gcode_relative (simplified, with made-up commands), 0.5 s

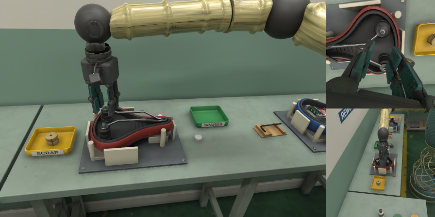R 647 365 148, 4 -2 -100, 50 86 0, 34. Camera 87 383 511, 78 -27 -56, -30 -95 5

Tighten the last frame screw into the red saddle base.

G91 G1 X-16.5 Y14.7 Z2.5 A0.0 B-1.1 C56.1 S34.0
